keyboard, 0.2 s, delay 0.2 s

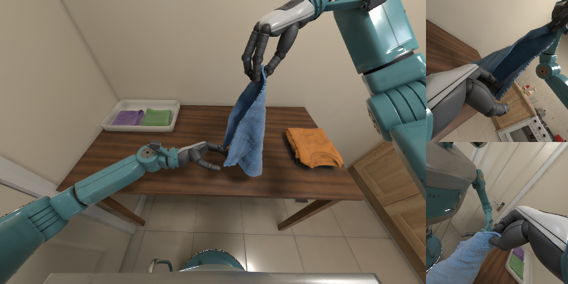R 102 140 316, -20 96 -21, -93 -26 -27, 0, tips 16 40 124, 21 54 125, 4 54 124. L 25 354 234, 82 -8 -56, -57 -14 -81, 42, tips 15 -18 124, 21 -75 126, 4 -76 125. Base. Head 0 49. Camera 1352, 0 75 66, 100 0 0

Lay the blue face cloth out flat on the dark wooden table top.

L> d3 s2 q7
